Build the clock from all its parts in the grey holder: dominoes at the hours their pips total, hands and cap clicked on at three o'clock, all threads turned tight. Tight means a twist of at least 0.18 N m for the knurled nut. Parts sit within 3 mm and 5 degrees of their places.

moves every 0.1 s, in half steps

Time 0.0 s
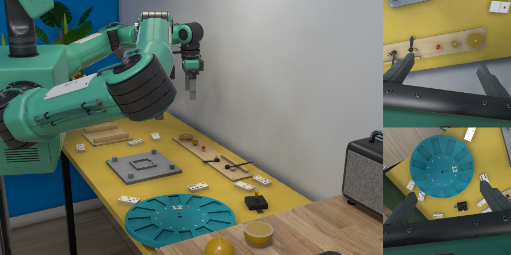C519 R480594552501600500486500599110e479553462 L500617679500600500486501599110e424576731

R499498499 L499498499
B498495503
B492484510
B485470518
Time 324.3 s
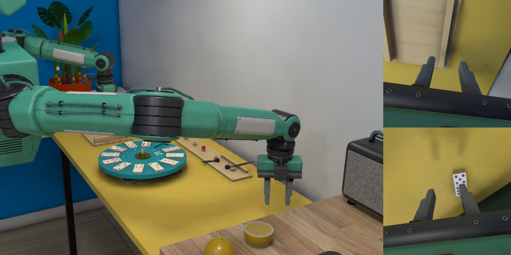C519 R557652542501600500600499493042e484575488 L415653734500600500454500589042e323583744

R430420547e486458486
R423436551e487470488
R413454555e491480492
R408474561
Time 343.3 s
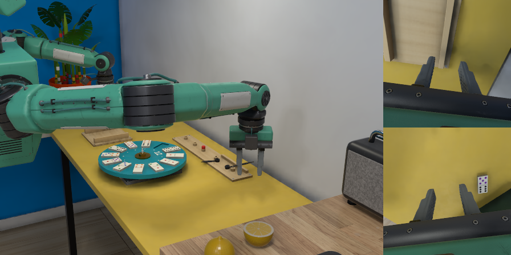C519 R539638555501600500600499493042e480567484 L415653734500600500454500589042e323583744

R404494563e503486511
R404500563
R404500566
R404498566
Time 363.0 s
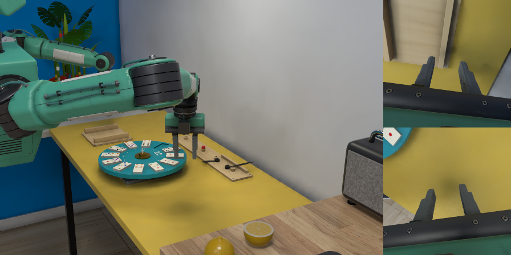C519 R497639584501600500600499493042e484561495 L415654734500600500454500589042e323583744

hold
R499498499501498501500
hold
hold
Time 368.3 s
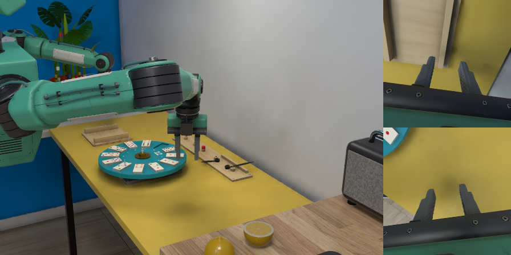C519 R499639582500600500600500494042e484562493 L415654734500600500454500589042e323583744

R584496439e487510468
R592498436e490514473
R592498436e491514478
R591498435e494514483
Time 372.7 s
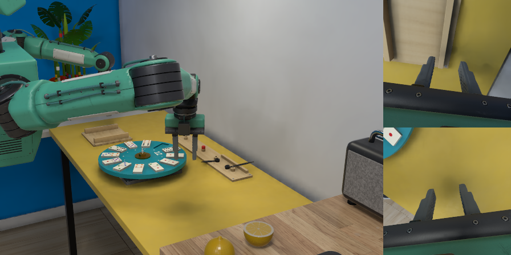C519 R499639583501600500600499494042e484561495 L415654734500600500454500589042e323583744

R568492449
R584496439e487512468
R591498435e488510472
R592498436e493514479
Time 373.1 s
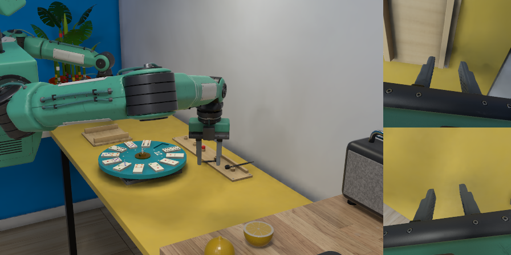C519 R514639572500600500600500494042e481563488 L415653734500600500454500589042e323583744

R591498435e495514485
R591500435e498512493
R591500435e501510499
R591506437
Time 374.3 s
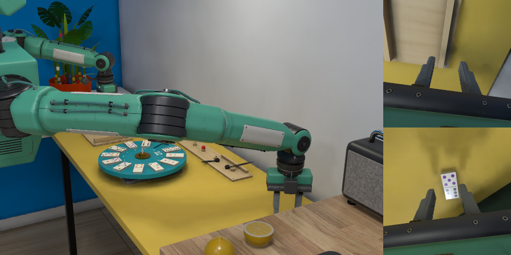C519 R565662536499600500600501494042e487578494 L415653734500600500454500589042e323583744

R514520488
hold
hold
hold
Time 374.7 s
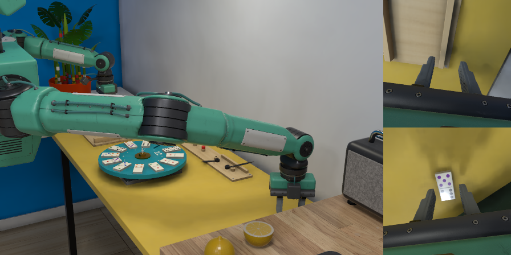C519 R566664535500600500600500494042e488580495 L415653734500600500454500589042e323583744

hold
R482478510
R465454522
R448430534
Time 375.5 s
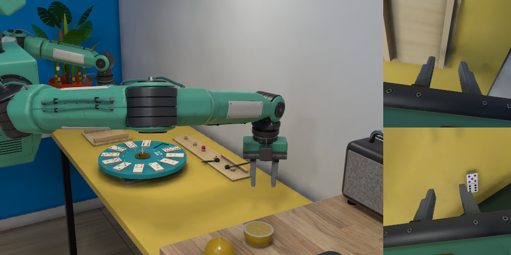C519 R548642548501600500600499494042e482570486 L415653734500600500454500589042e323583744

R415450557e490472493
R408472561e494482497
R405490564e500488506
R404498563e504488513
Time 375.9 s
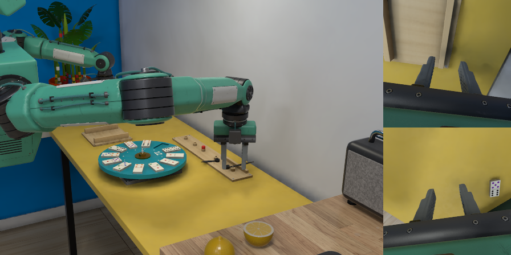C519 R529637562501600500600499494042e480565485 L415653734500600500454500589042e323583744

R404498566e507488518
R404500566e510488524
R404502563e513486532
R408502561
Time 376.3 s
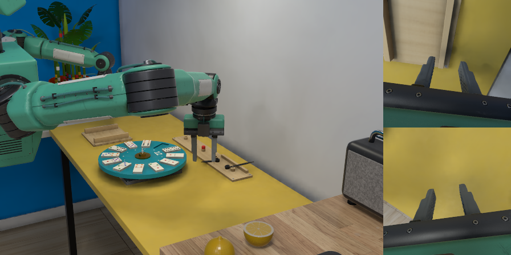C519 R509637576501600500600499494042e481562489 L415653734500600500454500589042e323583744

R416506555
R434512542
R455516529
R476510513
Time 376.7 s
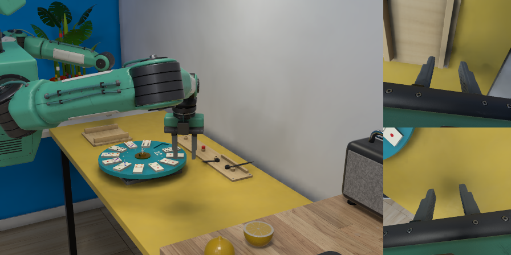C519 R497640584501600500600499494042e484561495 L415654734500600500454500589042e323583744

hold
hold
hold
hold
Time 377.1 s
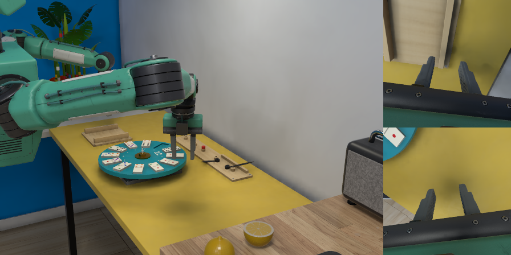C519 R496640584501600500600499494042e484561496 L415653734500600500454500589042e323583744

R521496484
R545492468e491502480
R568494449e487506471
R584496439
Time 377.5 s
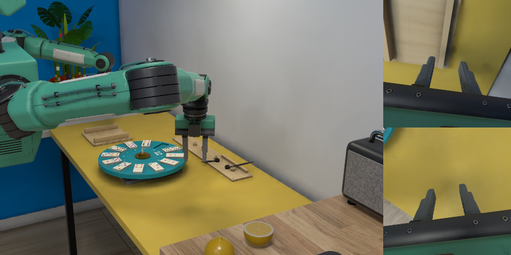C519 R505639579500600500600500494042e482561491 L415654734500600500454500589042e323583744

R591498435
R591498435
R592498436
R592498436e498508493
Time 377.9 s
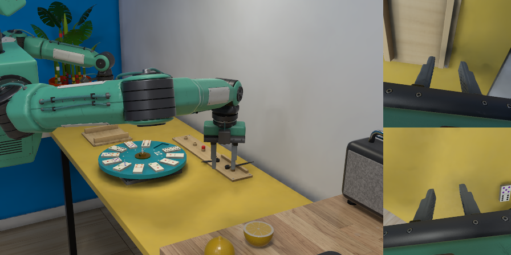C519 R527639563500600500600500494042e480566485 L415653734500600500454500589042e323584744

R592500436e501502501
R589506436
R586522439
R582538443
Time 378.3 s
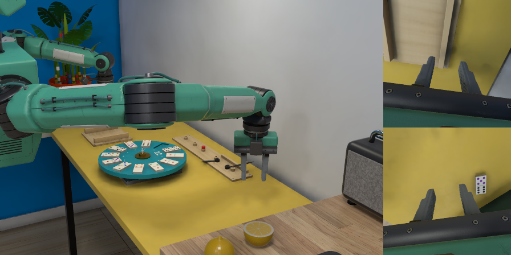C519 R546642550499600500600501494042e481568485 L415653734500600500454500589042e323583744

R575556448
R568570452
R563574455
R557570461
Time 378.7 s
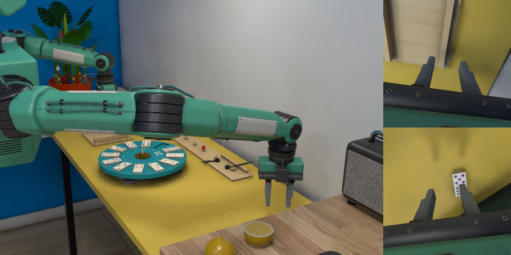C519 R561657539499600500600501494042e485575490 L415653734500600500454500589042e323583744

R543556469
R531538480
R515518490
Re503498511
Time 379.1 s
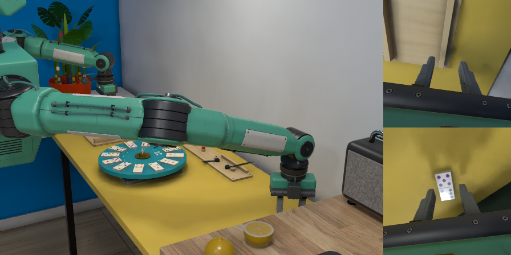C519 R566664535500600500600500494042e488581495 L415653734500600500454500589042e323583744

hold
hold
R482478510
R465456522
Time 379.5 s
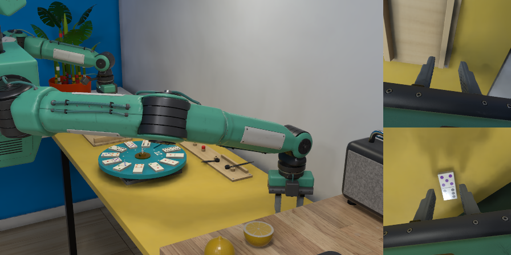C519 R564661537500600500600500494042e487579495 L415653734500600500454500589042e323583744

R448432534
R437420539
R432416545
R430420547
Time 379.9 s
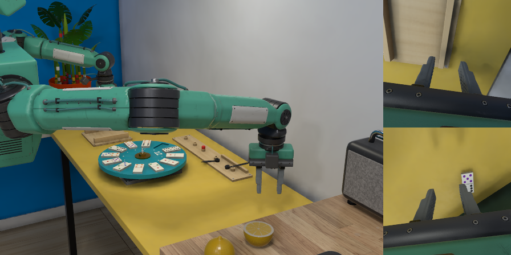C519 R551645546501600500600499494042e483571488 L415653734500600500454500589042e323583744

R423434551
R415454557e490472493
R408474561
R404488563
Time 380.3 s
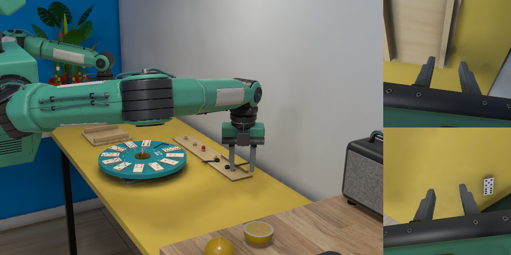C519 R534637558501600500600499494042e480566484 L415653734500600500454500589042e323583744

R402498564
R404500566e507484521
R404500566
R405498564
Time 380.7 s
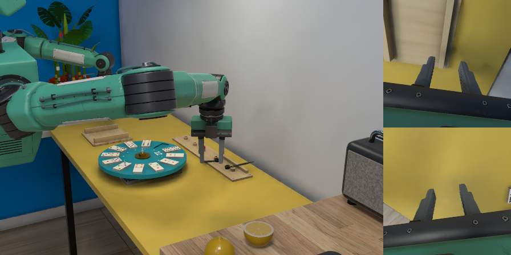C519 R514637572501600500600499494042e481563487 L415653734500600500454500589042e323583744

R408502561
R415508554e516486541
R434512542e515488539
R455514529
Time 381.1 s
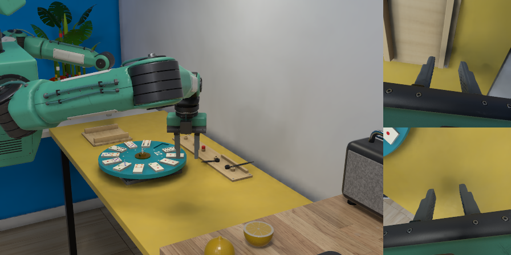C519 R498639583501600500600499494042e484560494 L415653734500600500454500589042e323583744

R476512513
hold
hold
hold
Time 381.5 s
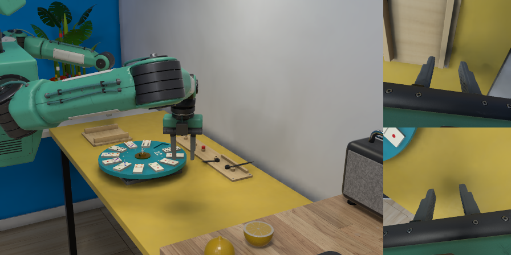C519 R496640584501600500600499494042e484560496 L415653734500600500454500589042e323583744

R521494484
R545490468
R570492451
R584496439
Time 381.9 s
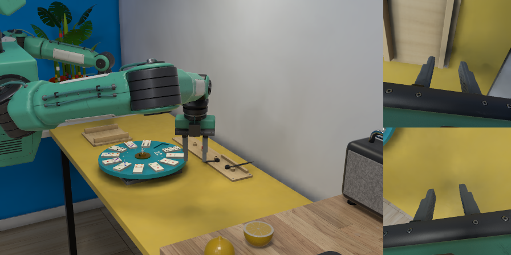C519 R507639577500600500600500494042e483562491 L415653734500600500454500589042e323583744

R591498435e488512472
R591498435e491508480
R592498436e496510487
R591500435
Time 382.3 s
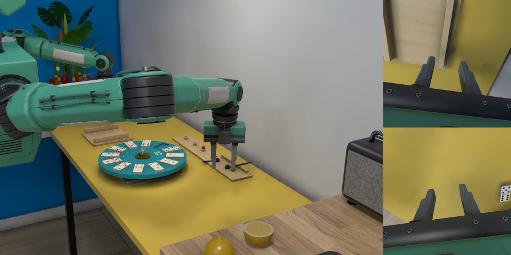C519 R527639563500600500600500494042e480565486 L415653734500600500454500589042e323583744

R591500435
R591504437
R586522439
R581540442e516518521
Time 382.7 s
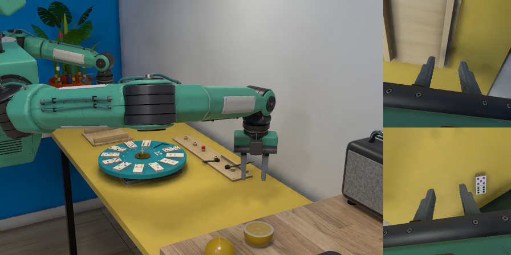C519 R546642550499600500600501494042e481568485 L415653734500600500454500589042e323583744

R575558448e520524528
R570570453e522530532
R563574455
R557570461
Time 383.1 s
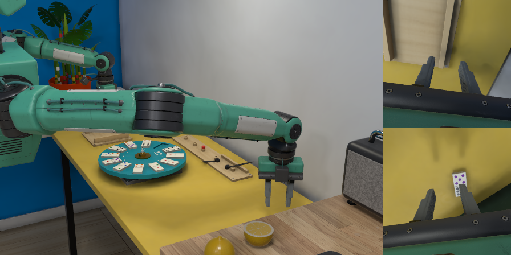C519 R560657539499600500600501494042e485574491 L415653734500600500454500589042e323583744

R545556468
R531538480
R514518488
hold
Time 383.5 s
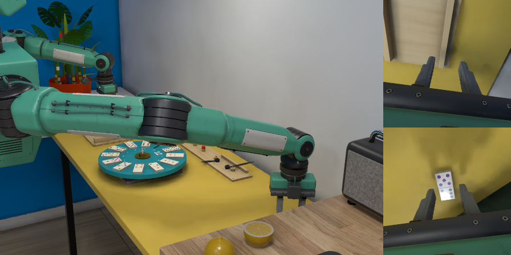C519 R566664535500600500600500494042e488580495 L415653734500600500454500589042e323583744

hold
hold
hold
hold
R483478512
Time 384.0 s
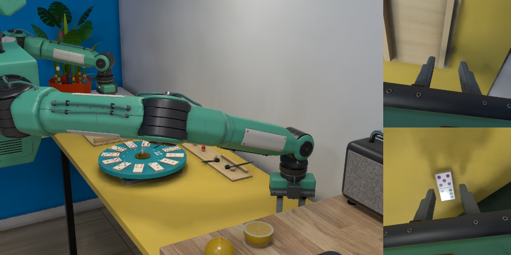C519 R566664535500600500600500494042e488580495 L415653734500600500454500589042e323583744

R465454522
R448432534
R437422539
R433416544e483460478
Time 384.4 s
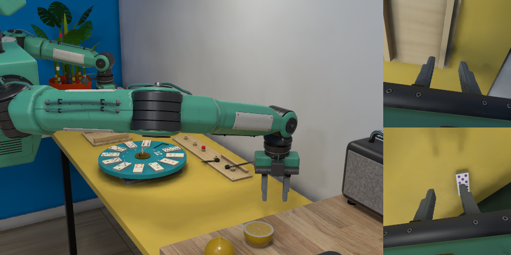C519 R555650543501600500600499494042e484573489 L415653734500600500454500589042e323583744

R430420547e484458485
R423436551
R415452557
R408474561
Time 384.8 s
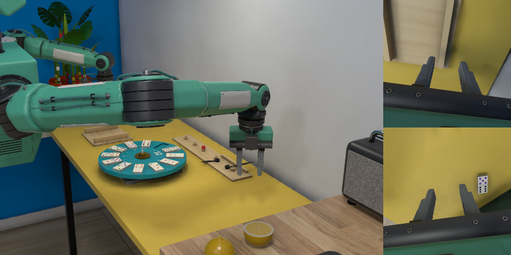C519 R539637555501600500600499494042e480566485 L415653734500600500454500589042e323583744

R405488564
R404498563e503486511
R405498564e506480520
R404498566
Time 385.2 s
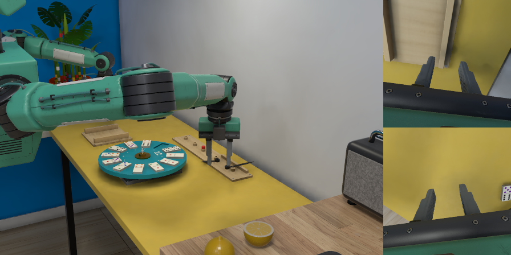C519 R519637569501600500600499494042e480563486 L415653734500600500454500589042e323583744

R405500564
R408504561
R416508555
R434512542e513486535
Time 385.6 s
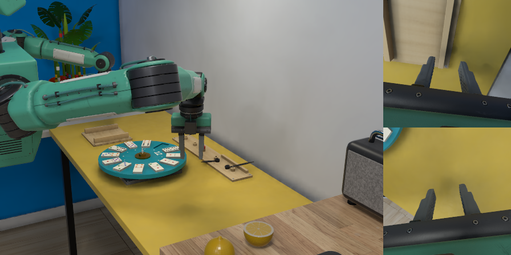C519 R501638582501600500600499494042e483561493 L415653734500600500454500589042e323583744

R454514528e512494531
R476510513e507500518
hold
hold
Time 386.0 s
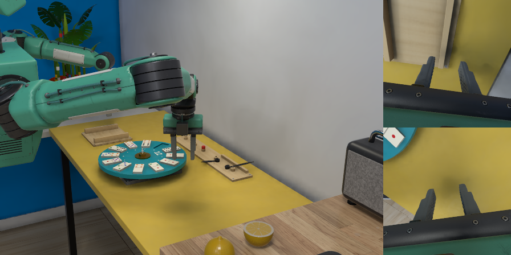C519 R496640585501600500600499494042e484560496 L415654734500600500454500589042e323583744

hold
hold
R499498499
R510496490
R531494477
